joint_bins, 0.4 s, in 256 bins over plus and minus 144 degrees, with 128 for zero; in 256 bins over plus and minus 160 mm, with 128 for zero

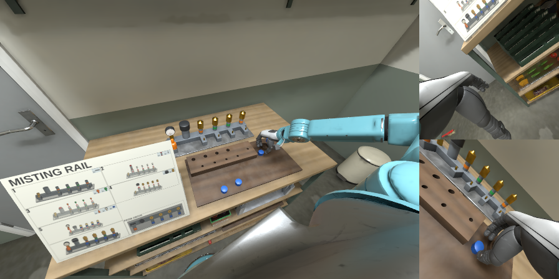R joints 90 94 -121 109 43 -27 54, 382 -498 906, 0 0 -100, 99 -14 0, 35, tips 15 22 124, 24 72 126, 7 72 125. L joints -59 35 12 113 21 -15 15, 150 400 754, 0 0 -100, -100 0 0, 96, tips 15 12 123, 21 -106 124, 4 -106 125. Torso joints 374. Base. Head -30 46. Camera 117 -40 1432, 61 -35 -71, -50 -87 0

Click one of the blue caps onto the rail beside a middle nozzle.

127 127 127 127 126 129 131 93 128 128 128 128 128 128 128 128 128 128 128 128 128 128 128 128 255 128 128 128 128 128 128 128 128 128 128 128 128 128 128 128
